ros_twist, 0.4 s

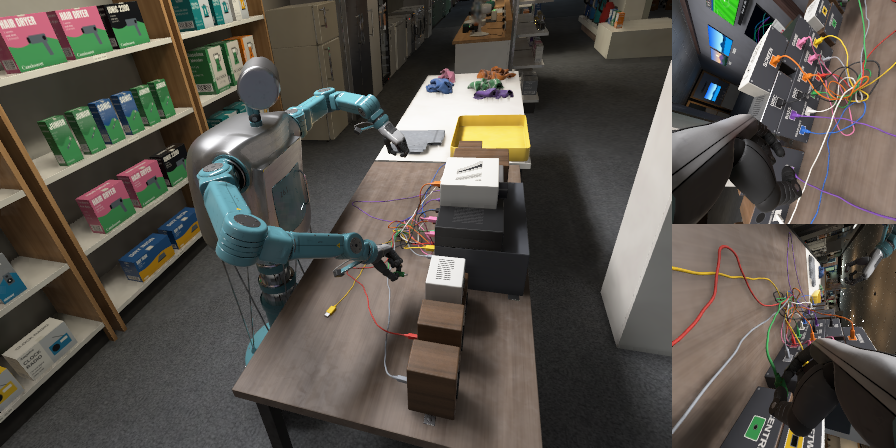R 539 -168 100, 63 0 -78, 0 100 0, 1, tips 18 35 107, 19 57 109, 6 45 63. L 426 373 228, 13 25 -96, -89 46 0, 8, tips 18 -30 106, 18 -64 107, 6 -43 74. Base. Camera 740 -1026 830, -34 78 -52, 94 33 -12

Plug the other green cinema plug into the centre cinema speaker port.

right_twist: {linear: {x: 0.014, y: -0.002, z: -0.037}, angular: {x: 0.00, y: 0.00, z: 0.00}}
right_gripper: {position: 0.000}
right_thumb: {thumb_x: 0.000, thumb_y: 0.000, thumb_z: 0.000}
right_index: {index_x: 0.000, index_y: 0.000, index_z: 0.000}
right_middle: {middle_x: 0.000, middle_y: 0.000, middle_z: 0.000}
left_twist: {linear: {x: 0.000, y: 0.000, z: 0.000}, angular: {x: 0.00, y: 0.00, z: 0.00}}
left_gripper: {position: 0.008}
left_thumb: {thumb_x: 0.000, thumb_y: 0.000, thumb_z: 0.000}
left_index: {index_x: 0.000, index_y: 0.000, index_z: 0.000}
left_middle: {middle_x: 0.000, middle_y: 0.000, middle_z: 0.000}
cmd_vel: {linear: {x: 0.000, y: 0.000}, angular: {z: 0.000}}
